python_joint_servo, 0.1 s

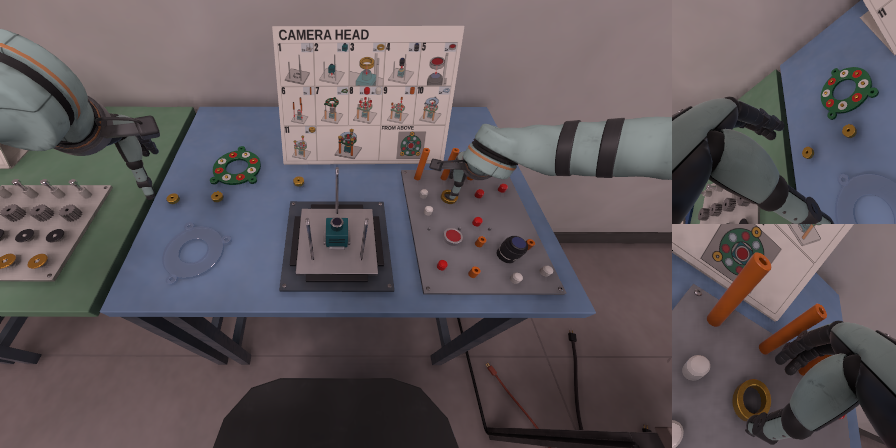R joints 90 65 -101 101 -147 67 -103, 567 -268 42, -1 0 -100, 94 -33 -1, 52, tips 13 7 105, 20 72 105, 5 71 105. L joints 92 91 -75 133 96 -95 116, 447 285 206, 0 0 -100, -94 -34 0, 81, tips 13 10 103, 18 -89 104, 3 -90 105. Torso joints 252. Base. Head 0 48. Camera 131 0 509, 58 0 -82, 0 -100 0
right.servo_j([1.579, 1.135, -1.770, 1.767, -2.574, 1.169, -1.806])
right.gripper.move(0.052)
right.move_thumb(0.013, 0.007, 0.105)
right.move_index(0.020, 0.072, 0.105)
right.move_middle(0.005, 0.071, 0.105)
left.servo_j([1.608, 1.591, -1.311, 2.313, 1.683, -1.665, 2.017])
left.gripper.move(0.081)
left.move_thumb(0.013, 0.010, 0.103)
left.move_index(0.018, -0.089, 0.104)
left.move_middle(0.003, -0.090, 0.105)
torso.move(0.252)
base.move(0.000, 0.000, 0.000)
head.move(-0.001, 0.839)

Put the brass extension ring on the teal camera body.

right.servo_j([1.572, 1.122, -1.767, 1.732, -2.569, 1.155, -1.810])
right.move_thumb(0.013, 0.008, 0.105)
left.servo_j([1.609, 1.592, -1.311, 2.316, 1.684, -1.667, 2.019])
head.move(-0.002, 0.837)
